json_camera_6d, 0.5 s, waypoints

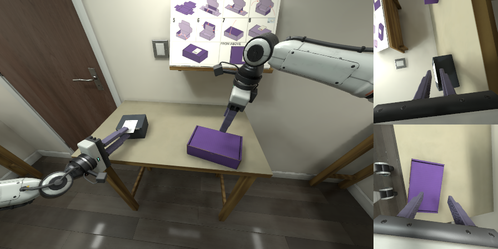R 154 -13 493, -8 63 77, 37 -70 61, 76. L -271 37 548, 34 -50 80, -5 84 54, 26. Base. Camera 459, 0 -76 -65
{"right": {"position": [0.154, -0.013, 0.493], "rotation": [-0.926, -0.334, 0.178, 0.370, -0.698, 0.613], "gripper": 0.076}, "left": {"position": [-0.271, 0.037, 0.548], "rotation": [0.941, 0.218, -0.259, -0.045, 0.839, 0.542], "gripper": 0.026}, "base": [0.000, 0.000, 0.000]}

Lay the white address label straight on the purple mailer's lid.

{"right": {"position": [0.154, -0.013, 0.493], "rotation": [-0.926, -0.334, 0.178, 0.370, -0.698, 0.613], "gripper": 0.021}, "left": {"position": [-0.271, 0.037, 0.548], "rotation": [0.941, 0.218, -0.259, -0.045, 0.839, 0.542], "gripper": 0.000}, "base": [0.000, 0.000, 0.000]}
